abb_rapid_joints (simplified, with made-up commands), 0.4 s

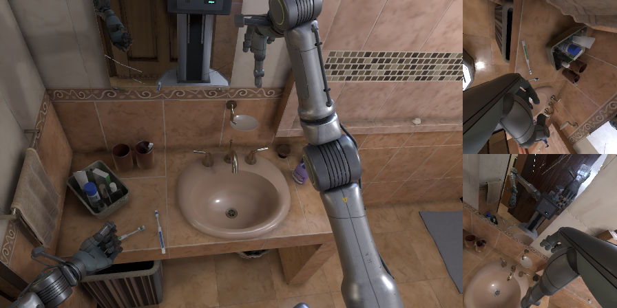R joints 125 12 28 14 -113 21, 710 -14 705, 0 0 -100, 100 0 0, 114, tips 18 -13 147, 25 124 148, 5 125 149, -15 125 145, -33 123 122. L joints -17 96 138 47 -14 -151, 518 372 260, 74 -65 16, -22 -1 97, 12, tips 20 -34 128, 21 -78 129, 7 -51 89, -12 -48 79, -26 -47 71. Torso joints 610. Camera 48 201 1214, 59 -18 -79, -14 -98 12
T_ROB_R: MoveAbsJ [125.4,12.3,27.8,14.5,-113.0,21.4], v10, fine, tool0;
T_ROB_R: g_MoveTo 114.2;
T_ROB_R: Set_thumb [17.7,-12.7,147.0];
T_ROB_R: Set_index [25.1,124.1,148.4];
T_ROB_R: Set_middle [4.7,124.6,149.1];
T_ROB_R: Set_ring [-14.9,125.1,144.7];
T_ROB_R: Set_little [-33.4,122.9,122.4];
T_ROB_L: MoveAbsJ [-16.6,96.4,137.7,46.8,-14.4,-150.9], v10, fine, tool0;
T_ROB_L: g_MoveTo 12.5;
T_ROB_L: Set_thumb [20.4,-34.4,128.4];
T_ROB_L: Set_index [20.9,-77.8,129.1];
T_ROB_L: Set_middle [7.2,-51.5,88.6];
T_ROB_L: Set_ring [-11.8,-48.1,78.8];
T_ROB_L: Set_little [-25.6,-46.7,71.3];
Set_torso [610.4];

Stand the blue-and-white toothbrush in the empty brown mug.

T_ROB_L: MoveAbsJ [-13.1,88.0,140.5,56.2,-25.6,-145.6], v100, fine, tool0;
T_ROB_L: g_MoveTo 12.6;
T_ROB_L: Set_thumb [20.4,-33.6,127.7];
T_ROB_L: Set_index [20.8,-77.7,129.1];
T_ROB_L: Set_middle [7.1,-51.5,88.7];
T_ROB_L: Set_ring [-11.9,-48.0,79.1];
T_ROB_L: Set_little [-24.9,-46.8,70.7];
